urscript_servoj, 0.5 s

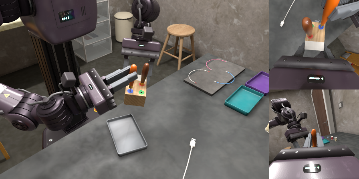R joints 78 65 -105 97 36 41 -80, 569 -137 241, 32 92 23, 94 -29 -16, 16. L joints 102 19 -91 89 -69 9 -63, 527 -66 166, 16 -38 -91, -75 -64 13, 60. Torso joints 623. Camera 890 -474 551, -53 58 -61, 74 67 0
servoj([1.3539, 1.1382, -1.8259, 1.6844, 0.6210, 0.7216, -1.3928]) # right
rq_move(217) # right
servoj([1.7834, 0.3241, -1.5816, 1.5602, -1.2016, 0.1526, -1.1039]) # left
rq_move(117) # left
set_torso([0.623])

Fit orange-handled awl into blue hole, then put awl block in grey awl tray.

servoj([1.3245, 1.1289, -1.8299, 1.6711, 0.6418, 0.7300, -1.4051]) # right
rq_move(255) # right
servoj([1.7835, 0.3261, -1.5805, 1.5624, -1.2003, 0.1514, -1.1031]) # left
rq_move(140) # left
